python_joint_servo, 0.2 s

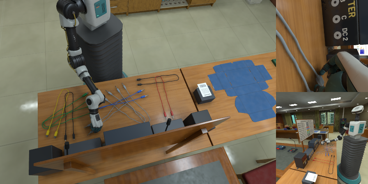R joints 13 17 66 -22 -40 1, 507 -478 13, 1 -60 -80, 100 1 0, 14, tips 14 26 124, 15 66 125, 6 44 75, -10 40 66, -22 39 60. Torso joints 433. Base. Camera 872 -543 1231, -27 37 -89, 69 72 8
arm.servo_j([0.227, 0.297, 1.148, -0.377, -0.699, 0.012])
arm.gripper.move(0.014)
arm.move_thumb(0.014, 0.026, 0.124)
arm.move_index(0.015, 0.066, 0.125)
arm.move_middle(0.006, 0.044, 0.075)
arm.move_ring(-0.010, 0.040, 0.066)
arm.move_little(-0.022, 0.039, 0.060)
torso.move(0.433)
base.move(0.000, 0.000, 0.000)

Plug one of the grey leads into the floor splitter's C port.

arm.servo_j([0.227, 0.298, 1.145, -0.371, -0.699, 0.010])
arm.gripper.move(0.007)
arm.move_thumb(0.015, 0.031, 0.124)
arm.move_index(0.016, 0.061, 0.125)
arm.move_middle(0.006, 0.043, 0.075)
arm.move_little(-0.021, 0.039, 0.060)
